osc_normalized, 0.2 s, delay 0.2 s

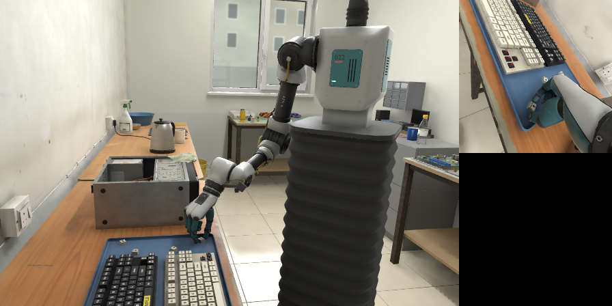R 345 -326 19, 0 0 -100, 98 -22 0, 12, tips 15 27 125, 15 66 126, 6 44 75, -10 40 66, -21 39 60. Base. Camera 1149 237 529, -84 -49 -24, -51 86 3

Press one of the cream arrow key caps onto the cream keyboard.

[0.000, 0.000, 0.000, 0.000, 0.000, 0.000, 1.00, 0.003, 0.018, -0.005, 0.007, -0.021, 0.000, 0.000, 0.000, 0.000, 0.000, 0.000, 0.000, 0.000, 0.000, 0.000, 0.000, 0.000, 0.000]
